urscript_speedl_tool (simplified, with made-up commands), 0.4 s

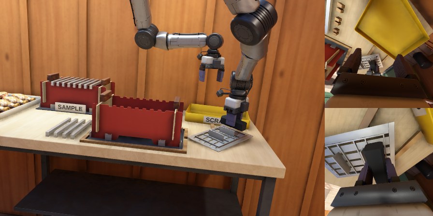R 318 312 1084, 1 100 7, 74 -5 68, 34. L 242 170 1286, 0 100 1, 95 0 30, 81. Base. Camera 1219, 2 25 97, 100 -7 0

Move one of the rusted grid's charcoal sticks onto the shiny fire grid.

right: speedl(in_tool([0.001, 0.000, 0.059, 0.00, 0.00, 0.00]), a=5)
right: rq_move(123)
left: speedl(in_tool([0.000, 0.000, 0.000, 0.00, 0.00, 0.00]), a=5)
left: rq_move(34)
set_base([0.000, 0.000, 0.000])
